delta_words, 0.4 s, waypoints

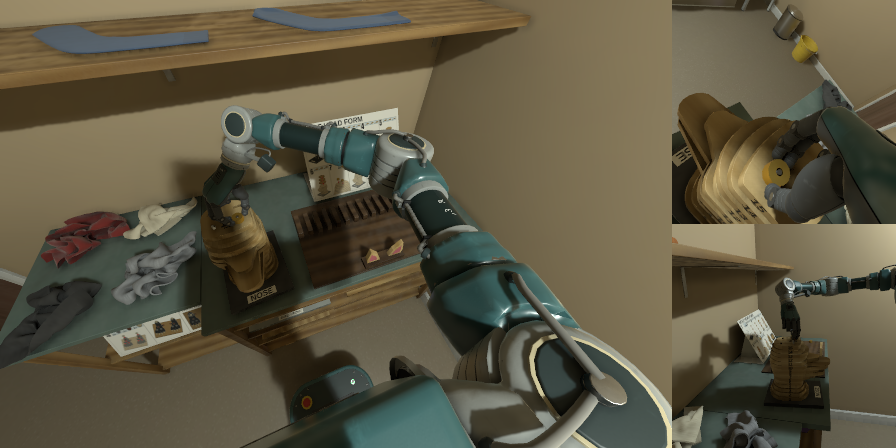R -254 446 356, 0 100 0, -74 0 -67, 24, tips 15 27 124, 24 66 125, 6 65 125, -10 40 66, -21 39 60. Base. Head -20 53. Camera 720, 0 80 59, 100 0 0

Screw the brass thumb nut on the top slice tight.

R near 1 tipaway 0 close 3t500501500i500495500m500498500r500500500l500500500 B500500500 E500500
